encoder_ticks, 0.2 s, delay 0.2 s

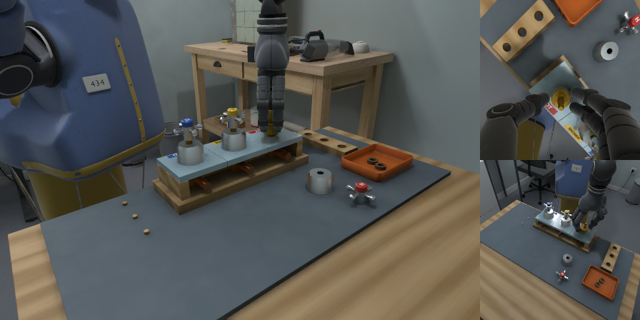R joints 145 10 -131 116 -42 37 -103, 633 28 937, 0 -1 -100, 42 -91 1, 37, tips 0 -30 177, 15 29 178, -15 29 178. Torso joints 466. Camera 941 -592 1165, -48 76 -43, 85 52 -3
3692,2156,553,3363,1573,2468,877,37,0,-30,177,15,29,178,-15,29,178,466

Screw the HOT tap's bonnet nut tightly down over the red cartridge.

3721,2130,505,3370,1644,2471,378,37,0,-30,177,15,28,178,-15,28,178,467
